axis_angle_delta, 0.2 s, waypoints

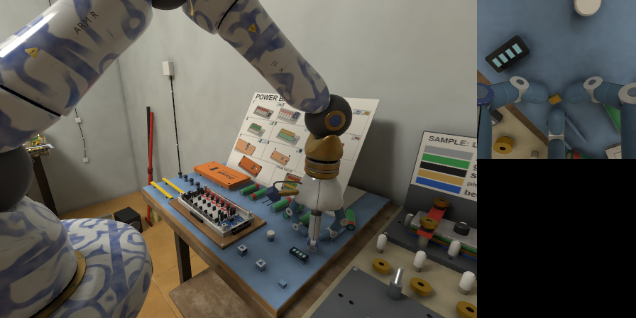R 525 -93 869, 0 0 -100, 78 62 0, 20, tips 0 -18 132, 16 9 132, -16 9 133. Base. Camera 197 -349 1184, 48 81 -33, 86 -51 -1

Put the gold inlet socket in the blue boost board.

position: 0.0 0.0 0.7; rotation: -0.05 0.01 1.00 9.5; gripper: 2.0; index: 0.0 0.0 0.0; middle: 0.0 0.0 0.0
base: 0.0 0.0 0.0
